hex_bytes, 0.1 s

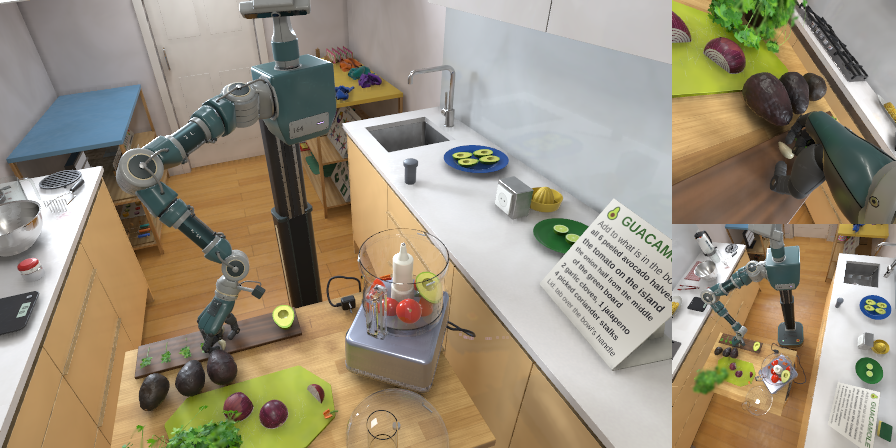R -361 887 764, 0 100 0, -62 0 -78, 17, tips 17 24 106, 17 69 108, 6 44 74, -10 40 66, -21 39 60. Base. Camera 886, -4 56 83, 100 7 0

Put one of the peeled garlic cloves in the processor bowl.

7F9800808800800800D1C800800800800800800800800800800800800800800800800800800
